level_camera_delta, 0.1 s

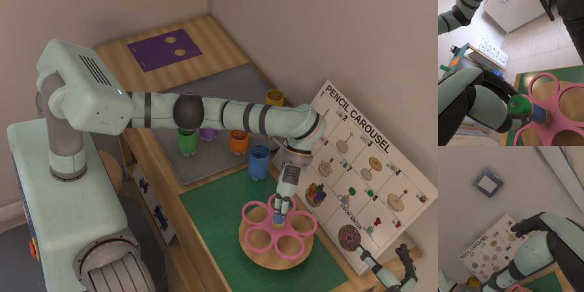R 289 748 414, -22 7 97, 91 37 18, 81, tips 13 -10 103, 18 89 104, 3 90 105. L 154 932 633, 1 100 0, 28 0 96, 27, tips 15 -19 104, 18 -59 105, 3 -58 105. Base. Camera 1116, 1 75 66, 100 -1 0

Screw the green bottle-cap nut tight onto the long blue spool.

R501501500 L501501500500488500503t500502500i500499500m500498500 B500500500
